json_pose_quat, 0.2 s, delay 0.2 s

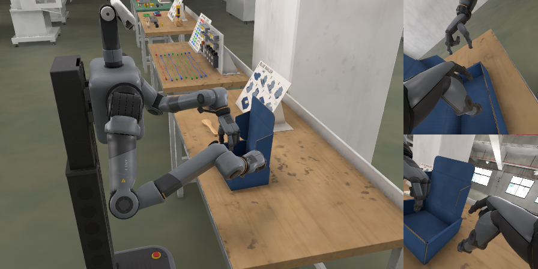R 508 -224 146, 27 49 -83, 88 23 42, 52, tips 17 -1 124, 28 93 125, 6 44 75, -13 40 67. L 476 -19 128, 0 -2 -100, -28 96 -2, 40, tips 17 -8 123, 27 -85 125, 6 -44 75, -13 -40 67. Base. Camera 44 -1319 907, 21 86 -46, 97 -24 -1
{"right": {"position": [0.508, -0.224, 0.146], "rotation": [0.033, -0.548, -0.784, -0.290], "gripper": 0.052, "thumb": [0.017, -0.001, 0.124], "index": [0.028, 0.093, 0.125], "middle": [0.006, 0.044, 0.075], "ring": [-0.013, 0.040, 0.067]}, "left": {"position": [0.476, -0.019, 0.128], "rotation": [0.001, 0.141, -0.990, 0.012], "gripper": 0.040, "thumb": [0.017, -0.008, 0.123], "index": [0.027, -0.085, 0.125], "middle": [0.006, -0.044, 0.075], "ring": [-0.013, -0.040, 0.067]}, "base": [0.000, 0.000, 0.000]}

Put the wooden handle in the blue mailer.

{"right": {"gripper": 0.053, "index": [0.028, 0.094, 0.125], "middle": [0.006, 0.044, 0.074]}, "left": {"position": [0.476, -0.020, 0.128], "gripper": 0.054, "thumb": [0.017, 0.003, 0.124], "index": [0.028, -0.098, 0.126], "ring": [-0.013, -0.040, 0.066]}}
